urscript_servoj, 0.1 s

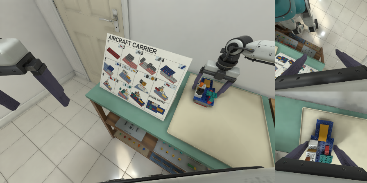R joints 95 60 -109 81 -85 76 54, 502 -416 36, 0 0 -100, -55 -83 0, 112. L joints 133 61 -109 123 -63 95 -119, 340 250 244, 0 0 -100, 0 100 0, 128. Torso joints 332. Base. Camera 146 -7 496, 64 -6 -77, -9 -100 0
servoj([1.6596, 1.0457, -1.9027, 1.4209, -1.4840, 1.3250, 0.9450]) # right
rq_move(32) # right
servoj([2.3182, 1.0567, -1.8963, 2.1551, -1.0927, 1.6578, -2.0802]) # left
rq_move(0) # left
set_torso([0.332])
set_base([0.000, 0.000, 0.0000])

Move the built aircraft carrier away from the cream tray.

rq_move(91) # right
set_base([0.000, 0.000, 0.0001])
